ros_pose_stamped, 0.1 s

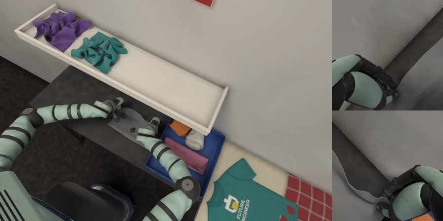R 620 -88 859, 17 1 -98, 98 0 17, 0, tips 13 35 102, 18 46 105, 4 46 104. L 627 132 852, 15 0 -99, -99 0 -15, 0, tips 14 -38 102, 18 -49 105, 3 -42 103. Base. Camera 268 -220 1776, 45 11 -89, 46 -88 12
right_pose: {position: {x: 0.6203, y: -0.0879, z: 0.8591}, orientation: {x: 0.705, y: 0.703, z: 0.063, w: 0.059}}
right_gripper: {position: 0.0000}
right_thumb: {thumb_x: 0.0129, thumb_y: 0.0348, thumb_z: 0.1024}
right_index: {index_x: 0.0184, index_y: 0.0462, index_z: 0.1047}
right_middle: {middle_x: 0.0039, middle_y: 0.0459, middle_z: 0.1037}
left_pose: {position: {x: 0.6266, y: 0.1316, z: 0.8517}, orientation: {x: -0.707, y: 0.704, z: -0.052, w: 0.053}}
left_gripper: {position: 0.0000}
left_thumb: {thumb_x: 0.0137, thumb_y: -0.0380, thumb_z: 0.1022}
left_index: {index_x: 0.0181, index_y: -0.0487, index_z: 0.1051}
left_middle: {middle_x: 0.0034, middle_y: -0.0422, middle_z: 0.1028}
base: {forward: 0.0000, left: 0.0000, turn_left: 0.000}

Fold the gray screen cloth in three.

right_pose: {position: {x: 0.6204, y: -0.0878, z: 0.8590}, orientation: {x: 0.705, y: 0.703, z: 0.063, w: 0.059}}
right_thumb: {thumb_x: 0.0141, thumb_y: 0.0423, thumb_z: 0.0996}
right_index: {index_x: 0.0174, index_y: 0.0386, index_z: 0.1017}
right_middle: {middle_x: 0.0039, middle_y: 0.0445, middle_z: 0.1030}
left_pose: {position: {x: 0.6216, y: 0.1320, z: 0.8570}, orientation: {x: -0.706, y: 0.703, z: -0.062, w: 0.063}}
left_thumb: {thumb_x: 0.0146, thumb_y: -0.0503, thumb_z: 0.0966}
left_index: {index_x: 0.0169, index_y: -0.0352, index_z: 0.1000}
left_middle: {middle_x: 0.0034, middle_y: -0.0414, middle_z: 0.1024}
base: {forward: 0.0000, left: 0.0003, turn_left: 0.000}
